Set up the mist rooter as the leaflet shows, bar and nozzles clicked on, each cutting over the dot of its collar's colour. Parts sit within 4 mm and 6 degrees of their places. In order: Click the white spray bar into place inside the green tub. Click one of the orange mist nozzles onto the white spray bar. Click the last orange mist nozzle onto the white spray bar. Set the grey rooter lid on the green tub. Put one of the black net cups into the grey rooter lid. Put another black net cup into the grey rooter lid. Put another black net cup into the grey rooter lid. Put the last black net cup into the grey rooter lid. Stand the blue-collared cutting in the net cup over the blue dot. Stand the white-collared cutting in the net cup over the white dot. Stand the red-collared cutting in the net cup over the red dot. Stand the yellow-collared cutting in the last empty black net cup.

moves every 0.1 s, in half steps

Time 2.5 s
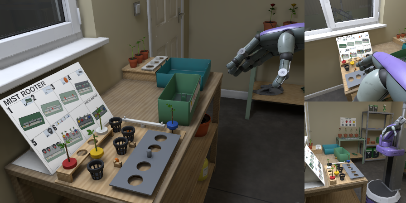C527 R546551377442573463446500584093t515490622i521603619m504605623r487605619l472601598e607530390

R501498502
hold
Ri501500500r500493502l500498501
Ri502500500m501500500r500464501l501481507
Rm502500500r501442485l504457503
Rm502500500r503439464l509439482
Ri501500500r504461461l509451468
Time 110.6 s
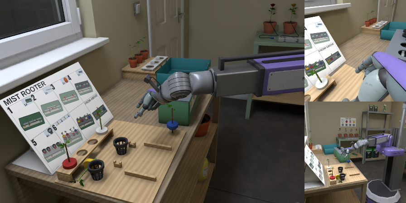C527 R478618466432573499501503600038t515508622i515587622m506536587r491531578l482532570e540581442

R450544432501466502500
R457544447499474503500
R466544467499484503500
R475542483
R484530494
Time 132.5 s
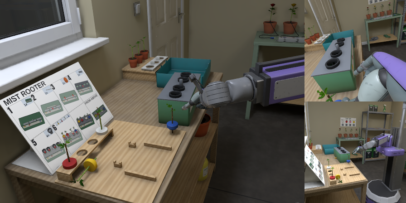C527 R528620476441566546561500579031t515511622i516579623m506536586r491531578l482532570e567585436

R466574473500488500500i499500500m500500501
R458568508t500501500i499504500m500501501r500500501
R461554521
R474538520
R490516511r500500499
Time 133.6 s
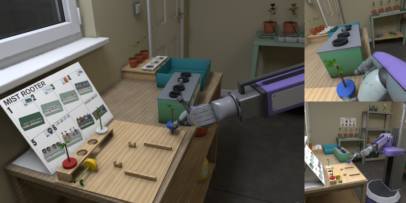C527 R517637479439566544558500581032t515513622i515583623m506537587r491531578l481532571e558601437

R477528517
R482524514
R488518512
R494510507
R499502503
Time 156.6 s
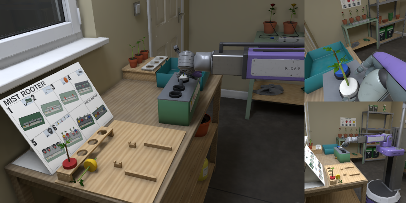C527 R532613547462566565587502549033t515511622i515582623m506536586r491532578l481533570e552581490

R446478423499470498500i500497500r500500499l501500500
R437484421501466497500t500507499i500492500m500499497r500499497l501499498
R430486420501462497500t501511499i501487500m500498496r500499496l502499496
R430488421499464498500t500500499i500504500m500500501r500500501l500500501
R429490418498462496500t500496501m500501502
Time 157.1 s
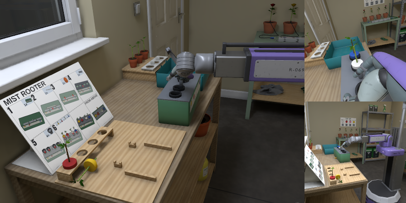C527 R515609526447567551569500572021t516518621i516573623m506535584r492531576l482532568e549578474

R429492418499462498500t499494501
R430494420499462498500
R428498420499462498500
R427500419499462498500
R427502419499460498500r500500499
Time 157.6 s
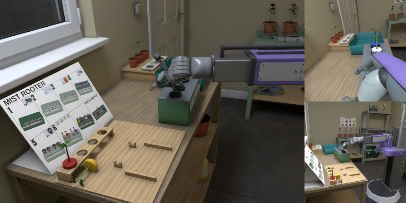C527 R496608504435569532543498590032t515512622i516582623m506536587r492531579l482532570e544577460

R428504420499460498500
R428508420499462498500
R428510420499462498500
R429510422499462498500
R429510422498460496500
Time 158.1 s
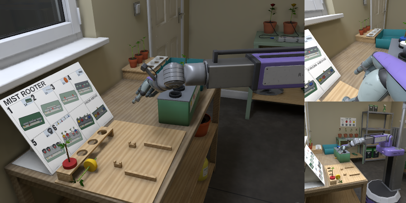C527 R476610482431571510511497599032t515512622i516583623m506536587r492531578l482532570e536578450

R429512422498460496500
R426516421499460498500
R427520423499462498500
R428522425499462498500
R428522425499464498500
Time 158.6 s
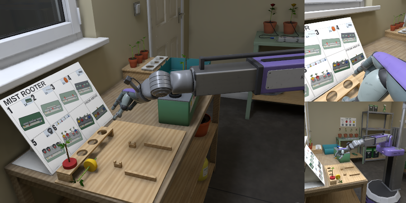C527 R457615461434574486477497597032t515512622i516583623m506536587r492531578l482532570e524581443

R428522425499464498500
R425526424498462496500
R426528426498462496500
R428528427497462499500
R438528438497468499500
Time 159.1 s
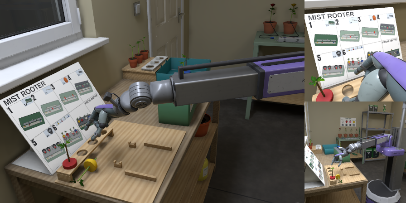C527 R438623440444576466447499585032t515512622i516583623m506536587r492531578l482532570e508586438

R448530451499478498500
R461534465500488500500
R474534476
R487520490498498501500
hold
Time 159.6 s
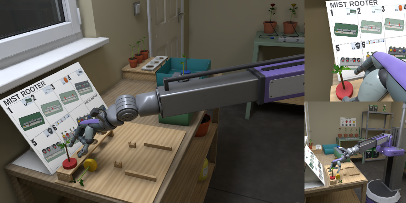C527 R428631431448576460438500579032t515512622i516583623m506536587r492531578l482532570e498593434

hold
R503498501
hold
R499504498
R493516494
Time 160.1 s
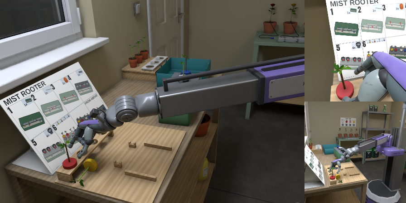C527 R428632431448576460438500579032t515512622i516583623m506536587r492531578l482532570e498593434

R486528489
R483534486
R483532486
R488524488
R492516492
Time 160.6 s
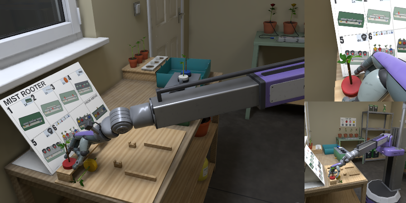C527 R423640428448576460438500579032t515512622i516583623m506536587r492531578l482532570e494601431

R498506496
hold
R503496501
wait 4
R503496503
hold
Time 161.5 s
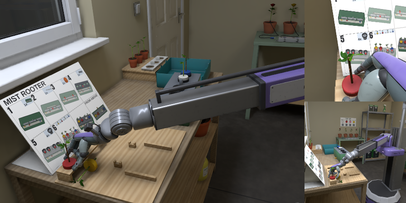C527 R423641428448576460438500579032t515512622i516583623m506536587r492531578l482532570e493602431

hold
hold
Rt500504500i499499500
Rt500505500i499497500
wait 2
Ri500498500
hold
Rt500496500
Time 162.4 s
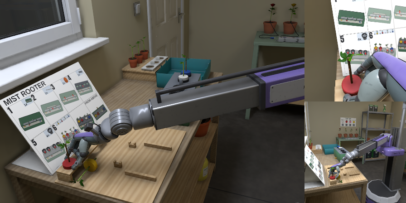C527 R423641428448576460438500579026t515517622i515578623m506536587r492531578l482532570e493601431

Ri500499500
Ri500499500
hold
Ri500499500
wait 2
Rt500504499i500502500
Rt501509499i501497500m500499498r500499498l501500499
Rt500504500i500501500m500500501r499500500l501500500
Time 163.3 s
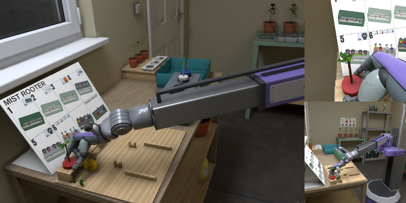C527 R423641428448576460438500579026t515516622i515578623m506536586r492531578l482532570e493601431

Rt500503500i500499500m500500501
Rt500500499i500502500m500500501
Rt500505499i500496500m500499498r500499498l501500499
Rt501510498i501491499m500498496r501499496l501499496
Rt500507499i500494500m500498496l502499496
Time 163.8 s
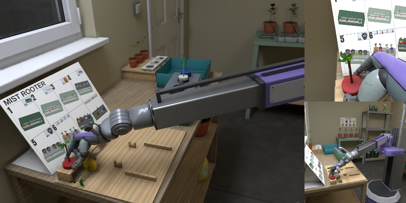C527 R423641428449576460438500579023t515518621i515576623m506535585r491531577l482532569e493601431

Rt501513498i501491499m500498496r500499496l502499496
Rt501513498i501489499m500498496r500499496l502500496
Rt501514498i501486498m500498496r500499496l501499496
Ri501485498m500499496r500499496l501499496
R502494499m500499496r500499496l500500497
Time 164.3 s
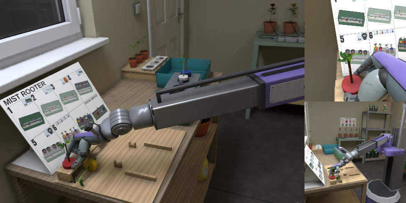C527 R423641428449576460438500579019t515520622i515576623m507532579r492529572l484530562e493601431

R502478499t501514497i501486498m500499496r500499496
R503458503502502499500m500499496r500499496l500500498
R515440515502506499500m500500496r500499496l500500498
R530432528500512500500
R552440549498520501500m500500497r500500497l500501499
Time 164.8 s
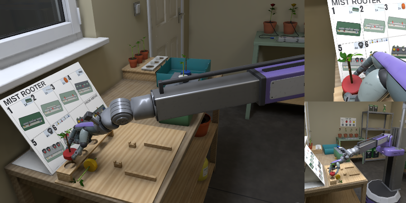C527 R426630430447576462442500581019t515520622i515576623m507532573r492528567l483530558e496592432

R570460565498528501500
R579470575500532500500m500501498r500500497
R580472578499534498500
R581472580499534498500
R580472578500532500500
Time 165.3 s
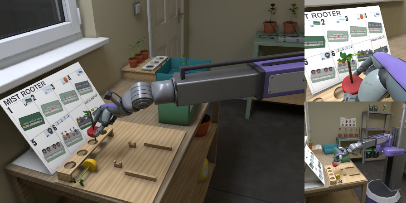C527 R444622449439576477465501594019t515520622i515576623m507532570r492528565l483531557e512585438

R580472578500532500500
R578474577500534500500
R580474578499534498500
R580474576499534498500
R580474576499534498500
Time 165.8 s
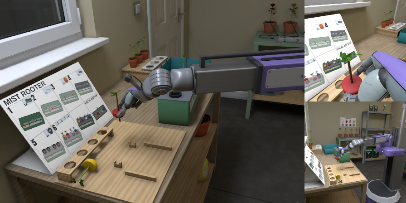C527 R465615469435576494493502600019t515520622i515576623m507533570r492528565l483531557e527579446

R580474576500534500500
R580474578500534500500t500515497i502486499m500500499r500501498l501500500
R580474576499534498500
R580474578499536498500
R580476576499536498500
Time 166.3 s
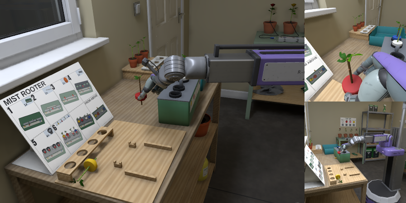C527 R485609489436576513523503597019t514520622i516576623m507532570r492529564l483531556e539573454

R578478577500536500500
R578480577500536500500
R578482577499534498500
R580486578499532498500
R581488580499532498500
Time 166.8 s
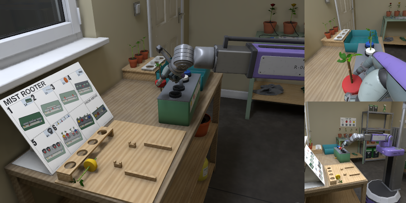C527 R505604508443576530550504587019t514520622i516576623m507532570r492529564l483531556e548569465

R581492580499532498500
R573496573499532498500
R562500562500532500500
R544510546500522500500
R530520533t503514497
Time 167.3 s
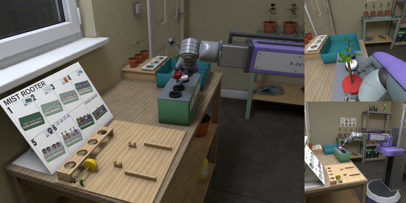C527 R522604525452577542570504572019t514520622i516576623m507532570r492529564l483531556e554569476

R516518517
R507506506502502499500
R503500501
hold
hold
hold
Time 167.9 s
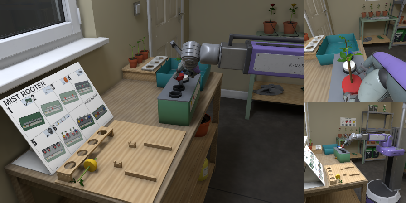C527 R524606527453577544571503571019t515520622i516576623m507532570r492529564l483531556e555571478

hold
R501500502
R501502502
hold
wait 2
R503514501503500501500
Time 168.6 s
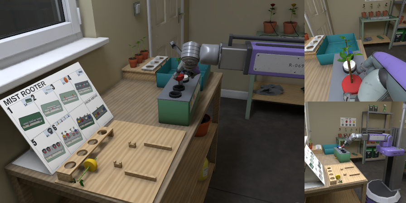C527 R524607527453577544571503571019t515520622i516576623m507532570r492529564l483531556e555571478

R503532501505500502500
R503540501
R503540501503500501500
R503532501
R502524499
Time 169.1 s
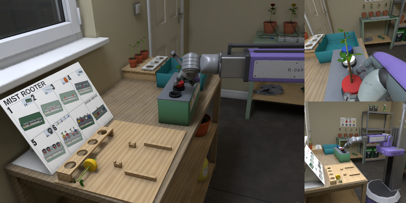C527 R524616527452575546571502571019t515520622i516576623m507532570r492529564l483531556e555580477

R500512500
hold
R503498501
hold
hold
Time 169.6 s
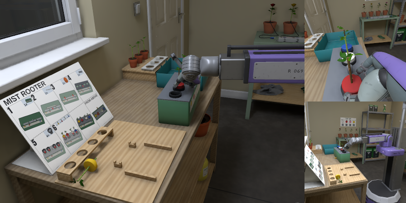C527 R524618527452575546571502571019t515520622i515577623m507532570r493529564l483531556e555581477

R503500501t500507499i500493500r500500499
Rt501500500i500499500r500500499
R501500502t500499500i500501500r499500500
Rt500499500r499500500
Rt500499500i500501500r500500499
Rt500499500i500501500r500500499
Rt500495500i500505500m500500501r500500501l500500501
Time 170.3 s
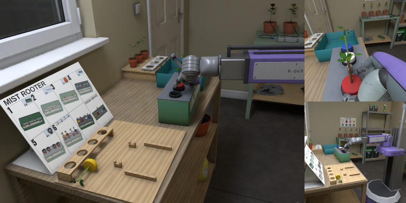C527 R524618527452575546571502571023t515518622i515579623m507532570r492528564l483531556e555581477

Rt500492500i500507500m500501508r499501505l500500502
Rm500502509r499501506l500500508
Rm500502509l500499508
Rm500503508r500502508l499501509
Rm500502507r500502507
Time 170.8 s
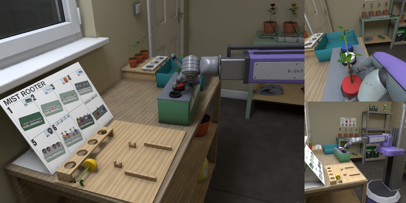C527 R524618527452575546571502571035t515510622i515586623m507535580r492530572l482530564e555581477

R504496498t500502500i500498500m499502507l500502507
R513480490t500504499i500497500m499501504l500501504
R518464477501498497500t500508499i500492500m500499499r500500498l501500501
R504464459506492493500t500501500i500498500m500500501r499500500l500501501
R482478445510484487500t500501500i500496500m501500500
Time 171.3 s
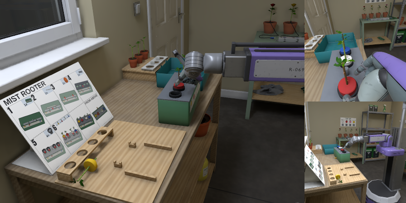C527 R526613523453575546569499572027t515515621i516580623m506536585r491531577l482532569e557578473

R461492432513478481500t500498500i500502500m500501501r500500501
R451500428516476478500t500499500
R445504426518474477500
R446506428516474478500
R445506426516474478500
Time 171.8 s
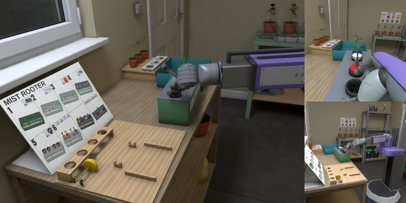C527 R514613504458578547550476583030t515513622i516581623m506537586r491532578l482533570e549581456

R445506424516474478500
R445508424516474478500
R446508428515474480500
R447508429517474479500
R448508431516474478500
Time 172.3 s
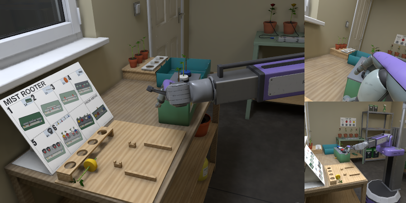C527 R499615485463578550524456586031t515513622i516582623m506537586r491532579l482533570e539587439

R447508429516472478500
R447508429514472478500
R446510428516474478500
R444512428516474478500
R444512428517474479500
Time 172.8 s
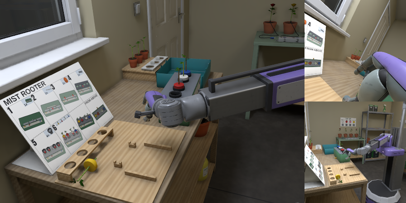C527 R484618466468578554493441581031t515513622i516582623m506537586r491532579l482533570e530593423

R444512428517472479500
R447514429516474478500
R446514428516474478500
R445516430514474478500
R445518430514472478500
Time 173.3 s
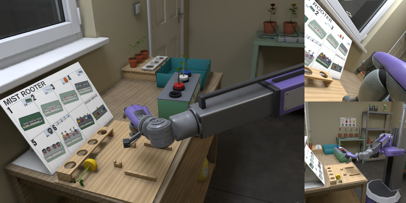C527 R470622448471576559463435566031t515513622i516582623m506537586r491532578l482533570e522598409

R446518432516472478500
R447518429516474478500
R445520430516474478500
R446520432514474478500
R448520431516472478500
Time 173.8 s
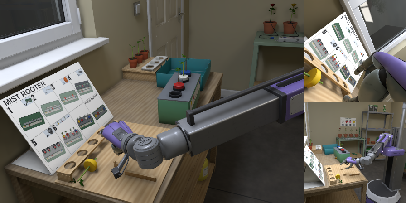C527 R455627430473572563437437545031t515513622i516582623m506537586r491532579l482533570e512603397

R450522437515474480500
R455526452512478484500
R461528471509482485500
R472530495505488491500
R483530512
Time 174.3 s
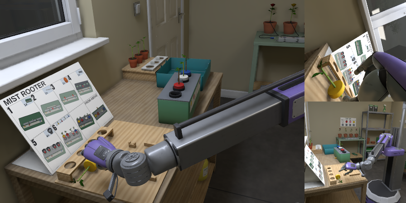C527 R444634420473569567422444526031t515513622i516582623m506537586r491532579l482533570e505609391

R493520514
hold
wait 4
R501496502
hold
hold
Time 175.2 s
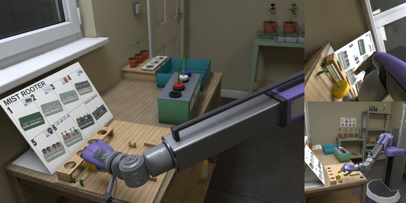C527 R442637421472570566422444526031t515513622i516582623m506537586r491532579l482533570e504611392

R503496501
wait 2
R498508510
R494518520498500501500
R490524526
R491520524498500501500
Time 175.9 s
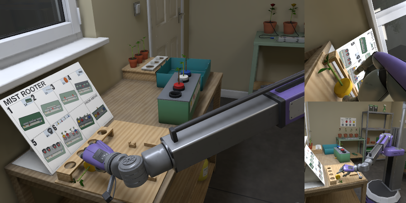C527 R441641424472570566422444527031t515513622i516582623m506537586r491532579l482533570e502614395

R493518518
R494516516
R496514515
R497510512
R499506507
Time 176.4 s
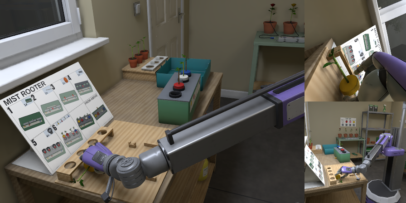C527 R439645428472570565422444527031t515513622i516582623m506537586r491532579l482533570e501618399

hold
R503498501
Rt500499500
hold
Rt500502500i499495500
Rt500503500i499493500
hold
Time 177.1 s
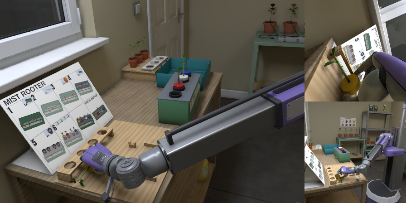C527 R439646429472570565422444527026t515516622i515577623m506537586r491532579l482533570e500618399

Rt500503500i500495500
Ri501500500
Ri500501500
Rt500502500
Rt500503500
